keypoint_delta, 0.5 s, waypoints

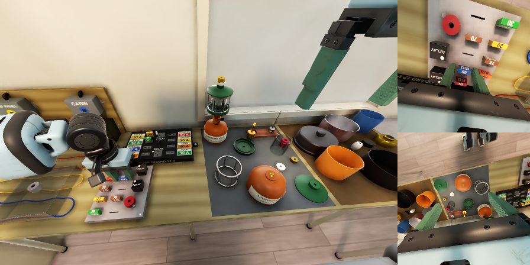R 210 92 173, 0 100 0, -100 0 -8, 110. L -256 417 227, 1 100 0, -100 1 -8, 39. Base. Camera 455, 0 68 73, 100 0 0

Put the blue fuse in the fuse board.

R500500500 L500503500539499503462500497 B500500500
